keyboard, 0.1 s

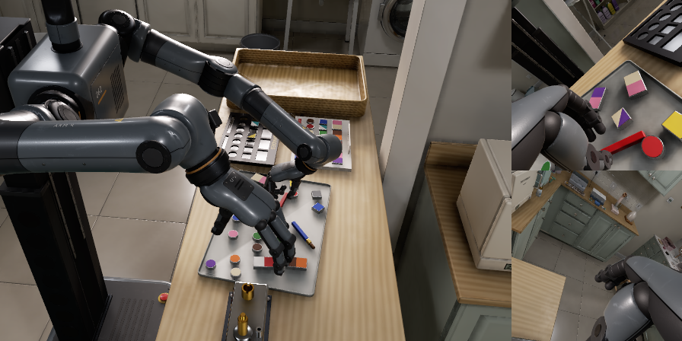R 6 583 540, 0 100 0, 91 0 -41, 96, tips 17 -13 122, 29 106 123, 6 107 125, -18 107 121. L 96 978 1090, 0 100 0, 98 0 -21, 22, tips 17 -25 123, 25 -63 124, 6 -63 125, -13 -40 67. Base. Camera 1033, 1 63 77, 100 -2 0

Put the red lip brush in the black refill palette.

L> f1 s1 e3 x2 ring 0 -1 0
